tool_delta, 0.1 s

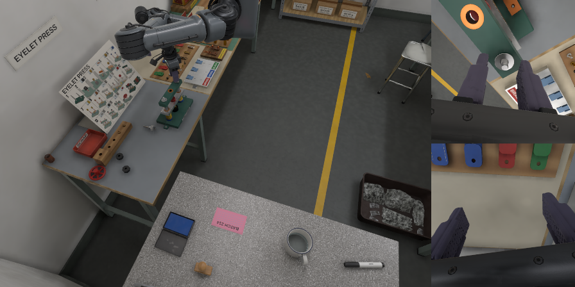R -423 984 1369, 0 100 0, -12 0 -99, 94. L -241 916 1039, 0 100 0, -42 0 91, 38. Base. Camera 1919, -3 83 56, 100 4 0

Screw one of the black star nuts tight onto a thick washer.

R500500500 L523481484500500491500 B500500500
